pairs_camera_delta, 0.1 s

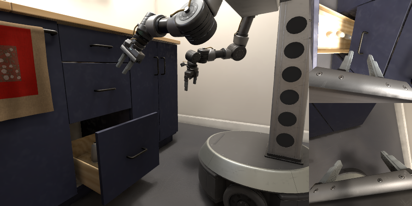R 252 -122 1264, 4 84 54, 62 -45 64, 110. L -158 -167 872, -59 72 37, -64 -69 34, 40. Camera 521, -3 -98 -18

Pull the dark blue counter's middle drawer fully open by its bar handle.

R: position x=+0 y=+0 z=+0 | L: position x=-1 y=+1 z=+0
